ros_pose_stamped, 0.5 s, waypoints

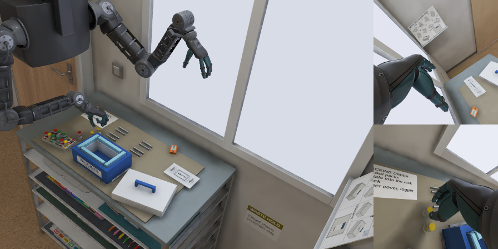R 109 134 85, -1 1 -100, 45 89 0, 27, tips 15 26 124, 24 68 125, 7 68 125, -10 40 66. L 546 342 525, 0 0 -100, -100 0 0, 96, tips 15 12 123, 21 -106 124, 4 -106 125, -13 -107 122. Base. Camera 1332 -798 1270, -45 66 -60, 77 63 11
right_pose: {position: {x: 0.1093, y: 0.1342, z: 0.0849}, orientation: {x: -0.231, y: -0.973, z: -0.002, w: 0.005}}
right_gripper: {position: 0.0273}
right_thumb: {thumb_x: 0.0150, thumb_y: 0.0257, thumb_z: 0.1245}
right_index: {index_x: 0.0241, index_y: 0.0677, index_z: 0.1252}
right_middle: {middle_x: 0.0066, middle_y: 0.0683, middle_z: 0.1250}
right_ring: {ring_x: -0.0099, ring_y: 0.0401, ring_z: 0.0658}
left_pose: {position: {x: 0.5462, y: 0.3422, z: 0.5254}, orientation: {x: 0.707, y: -0.707, z: 0.000, w: 0.000}}
left_gripper: {position: 0.0960}
left_thumb: {thumb_x: 0.0150, thumb_y: 0.0120, thumb_z: 0.1231}
left_index: {index_x: 0.0211, index_y: -0.1057, index_z: 0.1242}
left_middle: {middle_x: 0.0040, middle_y: -0.1062, middle_z: 0.1253}
left_ring: {ring_x: -0.0126, ring_y: -0.1069, ring_z: 0.1215}
base: {forward: 0.0000, left: 0.0000, turn_left: 0.000}

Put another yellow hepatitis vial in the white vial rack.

right_pose: {position: {x: 0.1085, y: 0.1336, z: 0.0607}, orientation: {x: -0.230, y: -0.973, z: -0.002, w: 0.004}}
right_gripper: {position: 0.0169}
right_thumb: {thumb_x: 0.0150, thumb_y: 0.0307, thumb_z: 0.1245}
right_index: {index_x: 0.0242, index_y: 0.0621, index_z: 0.1252}
right_middle: {middle_x: 0.0066, middle_y: 0.0633, middle_z: 0.1250}
right_ring: {ring_x: -0.0099, ring_y: 0.0403, ring_z: 0.0658}
base: {forward: 0.0001, left: 0.0000, turn_left: 0.000}
